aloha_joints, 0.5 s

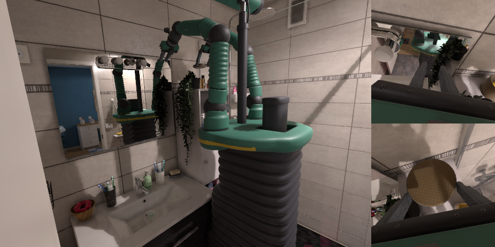R joints -9 5 -7 50 -3 94 5, 495 -202 907, 53 -3 -85, -7 -100 -1, 108. L joints -7 -14 -4 88 9 44 -10, 538 141 925, 87 -16 -47, -17 -98 0, 30. Torso joints 992. Base. Camera -461 829 694, 75 -64 -18, -66 -75 -5
[-0.126, -0.239, -0.078, 1.528, 0.152, 0.775, -0.176, 0.27, -0.154, 0.089, -0.123, 0.865, -0.044, 1.632, 0.090, 0.98, 0.992, 0.000, 0.000, 0.000]

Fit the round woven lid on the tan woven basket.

[-0.123, -0.235, -0.057, 1.523, 0.132, 0.773, -0.152, 0.27, -0.139, 0.089, -0.132, 0.869, -0.032, 1.628, 0.076, 0.94, 0.992, 0.000, 0.000, 0.001]
